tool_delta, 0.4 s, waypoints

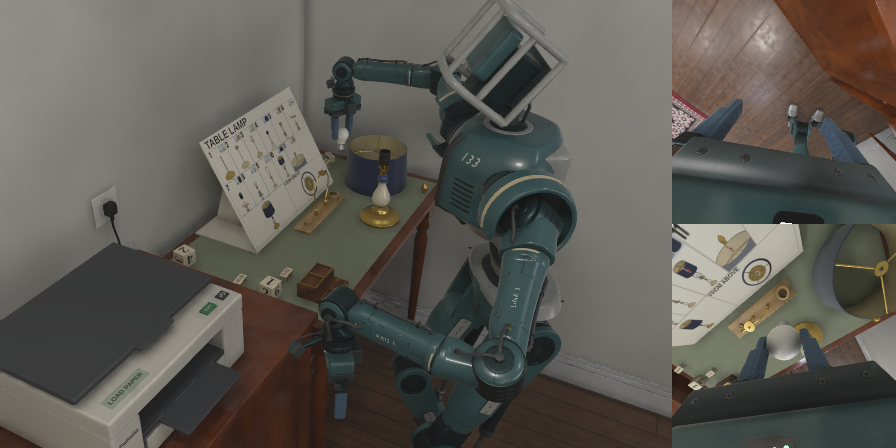R 52 905 1957, 0 100 1, 76 -1 65, 43. L 37 1005 974, 0 100 -1, -13 1 99, 110. Base. Camera 1885, 2 54 84, 100 -4 0

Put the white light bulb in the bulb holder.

R455496444500499428498 L500500500 B500500500
